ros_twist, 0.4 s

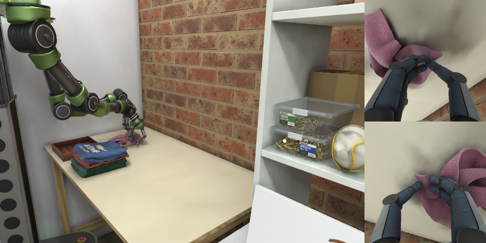R 533 176 18, 0 4 -100, -87 48 2, 13, tips 0 -15 145, 12 15 146, -12 16 146. L 513 321 63, -2 -8 -100, 78 62 -6, 0, tips 0 11 144, 12 -4 145, -12 -2 147. Base. Camera 196 -1382 587, 36 89 -27, 93 -38 0

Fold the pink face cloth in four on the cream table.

right_twist: {linear: {x: -0.009, y: 0.005, z: 0.000}, angular: {x: 0.00, y: 0.00, z: 0.00}}
right_gripper: {position: 0.000}
right_thumb: {thumb_x: 0.000, thumb_y: 0.013, thumb_z: 0.001}
right_index: {index_x: 0.000, index_y: -0.012, index_z: -0.001}
right_middle: {middle_x: 0.000, middle_y: -0.013, middle_z: 0.000}
left_twist: {linear: {x: 0.000, y: 0.000, z: 0.000}, angular: {x: 0.00, y: 0.00, z: 0.00}}
left_gripper: {position: 0.000}
left_thumb: {thumb_x: 0.000, thumb_y: 0.000, thumb_z: 0.000}
left_index: {index_x: 0.000, index_y: 0.000, index_z: 0.000}
left_middle: {middle_x: 0.000, middle_y: 0.000, middle_z: 0.000}
cmd_vel: {linear: {x: 0.000, y: 0.000}, angular: {z: 0.000}}
